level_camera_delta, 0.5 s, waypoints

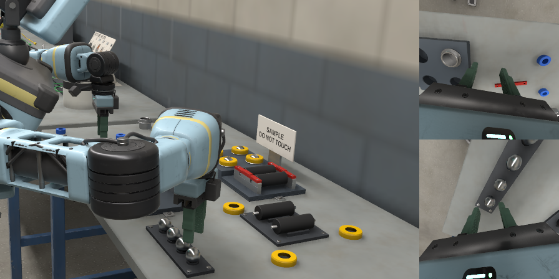R -3 488 1018, -1 100 -1, 36 1 93, 42. L -290 470 1607, 0 100 -1, -30 1 95, 49. Base. Camera 564, 2 28 96, 100 -6 0

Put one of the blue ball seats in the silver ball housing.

R500500500 L420519645501500501500 B500500500
